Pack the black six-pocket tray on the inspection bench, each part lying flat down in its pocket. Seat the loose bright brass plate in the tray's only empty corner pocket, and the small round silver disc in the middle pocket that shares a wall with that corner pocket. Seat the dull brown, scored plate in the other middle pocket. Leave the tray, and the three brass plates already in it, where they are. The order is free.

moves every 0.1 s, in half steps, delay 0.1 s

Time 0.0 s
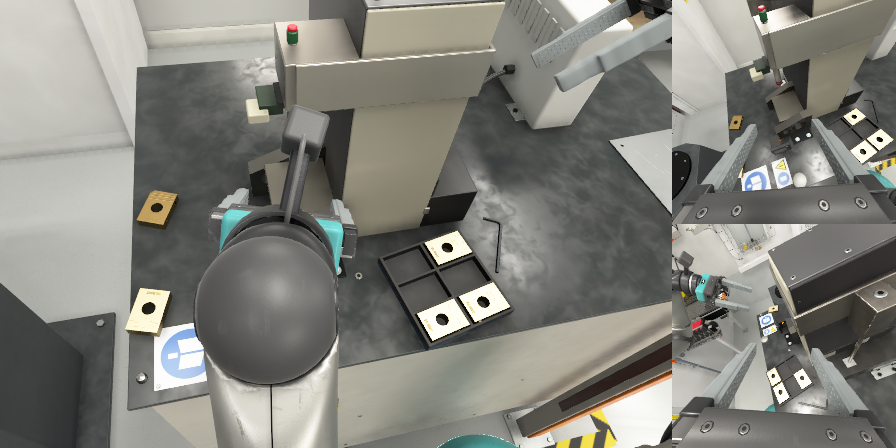C555 R558571352423562485512538592080e654579349 L494589321499565576600507495080e507600231

hold
R500494500 L500494500
R500480500e500482500 L500480500e500482500
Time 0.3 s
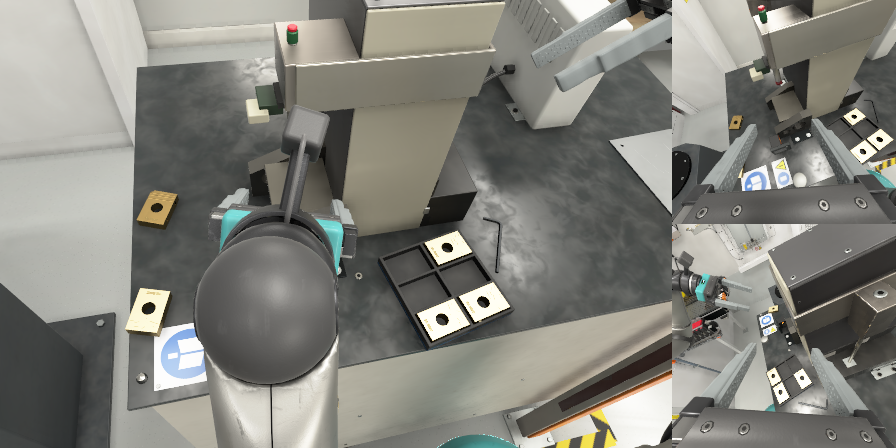C555 R558571352423562485512538592080e654578349 L494588321499565576600507495080e507600231

R500468500e500466500 L500468500e502466500
R500464500e502462500 L500464500e502462498
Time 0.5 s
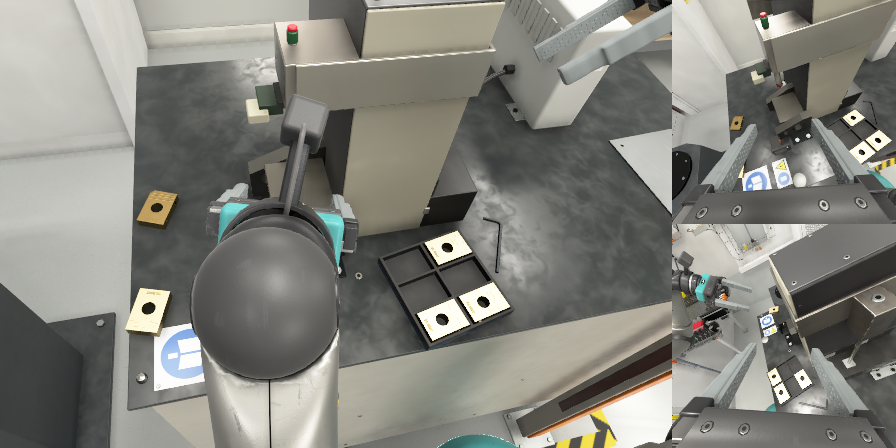C555 R558568353423562485512538592080e654577349 L494585321499565576600507495080e507599231

R500476500e502474500 L500474500e502472498
R500490500
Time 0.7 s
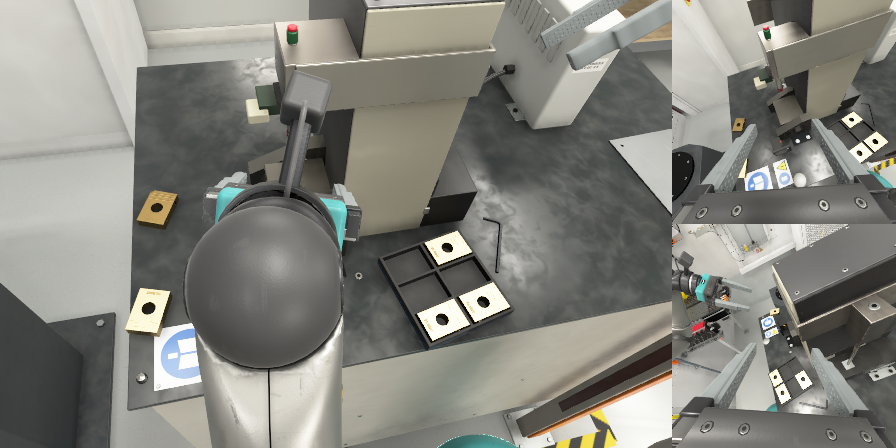C555 R558564352423562485512538592080e654571349 L494581321499565576600507495080e507593231

hold
hold
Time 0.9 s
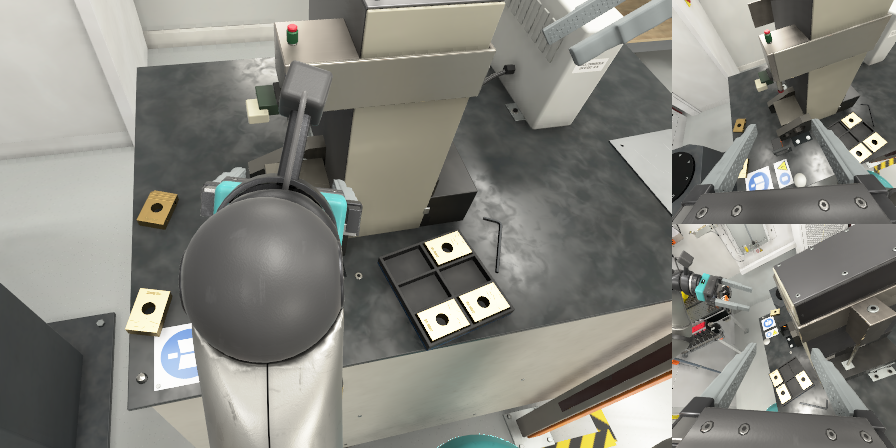C555 R558564352423562485512538592080e654571349 L494581321499565576600507495080e507593231

hold
hold
L490510499500500500481
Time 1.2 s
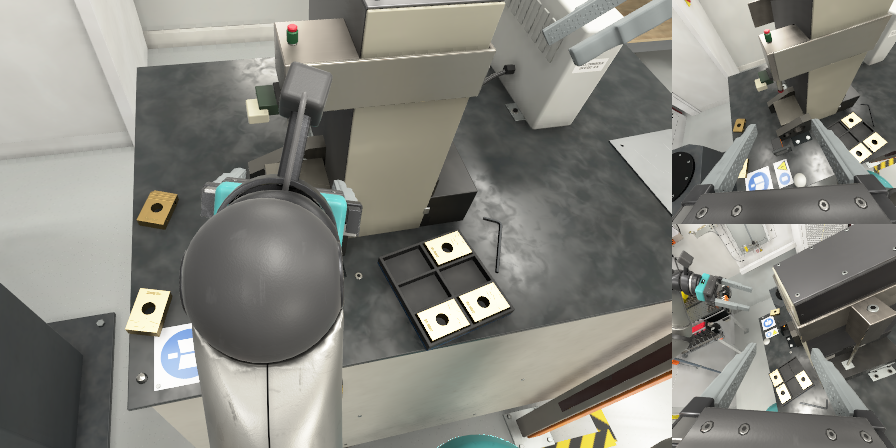C555 R558564352423562485512538592080e654571349 L494581321499565576600507495080e507593231

L478522499
L464540498500502498500
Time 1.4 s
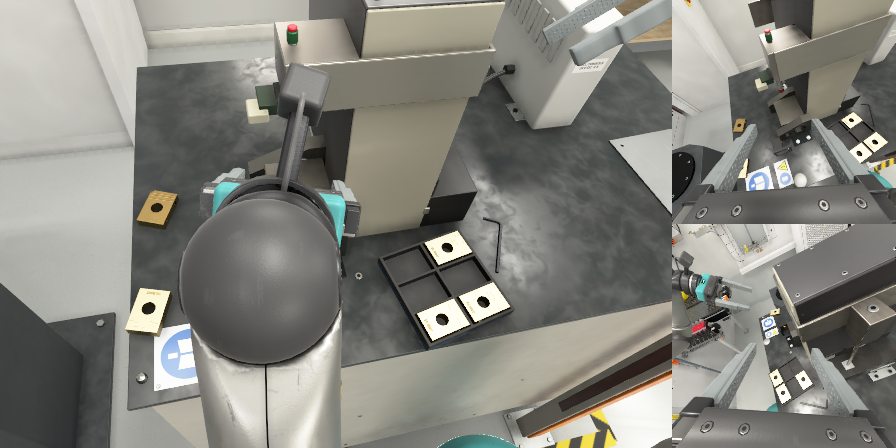C555 R558564352423562485512538592080e654571349 L492583321499565576600507495074e508594230

L451554496
L439564495498502498500
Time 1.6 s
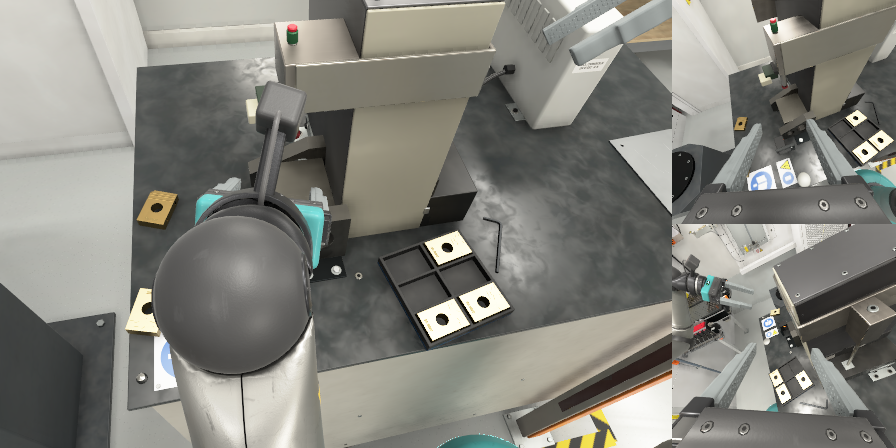C555 R558564352423562485512538592080e654571349 L489586321500565576600507495061e509595230

L433568496498502498500
L431572498500502498500
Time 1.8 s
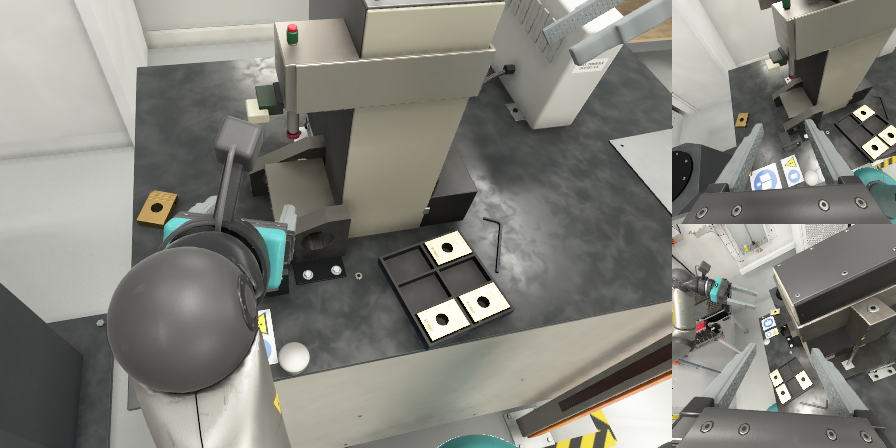C555 R558564352423562485512538592080e654571349 L481595320502565576600505493061e510597230

L431572496500502498500
L431572496498502498500
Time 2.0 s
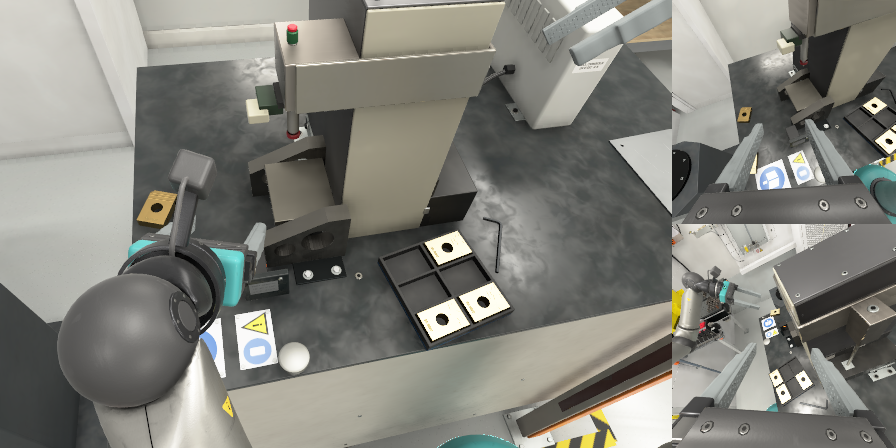C555 R558564352423562485512538592080e654571349 L473603320503565576600504492061e510598231

L431572496498502498500
L431574496498504498500
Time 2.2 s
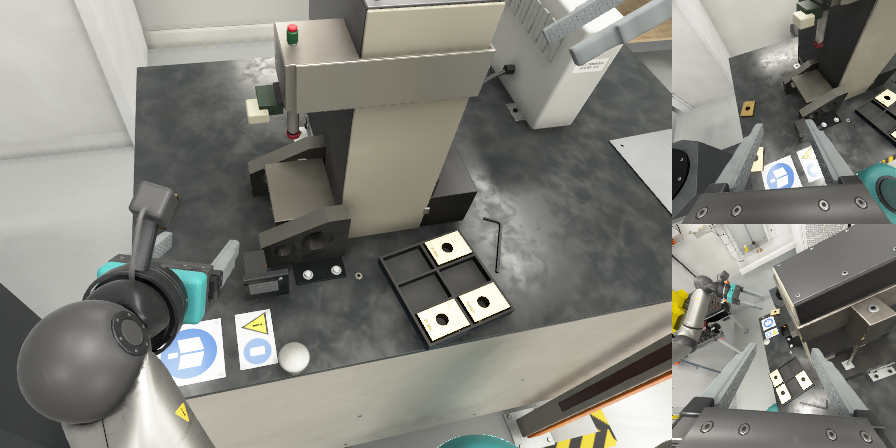C555 R558564352423562485512538592080e654571349 L467608319504565575600503492061e510597232

L433574496498502498500
L435576493498502498500
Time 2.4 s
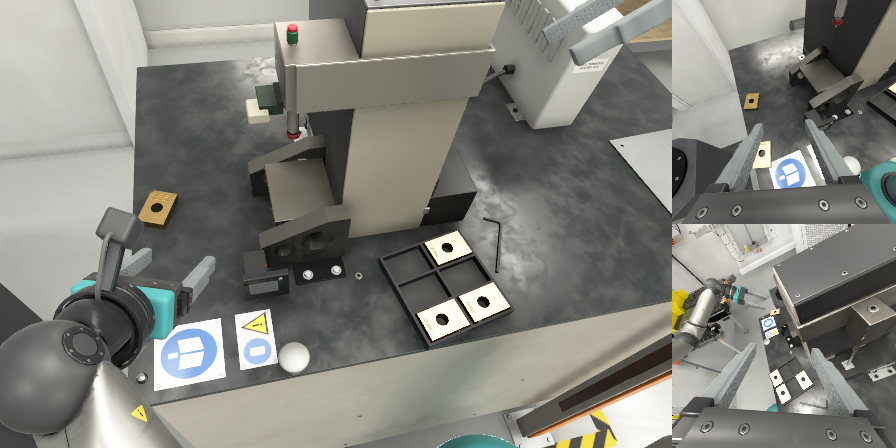C555 R558564352423562485512538592080e654571349 L458618319507566575599502489061e507596236

L441578493498502498500
L453574497498500498500
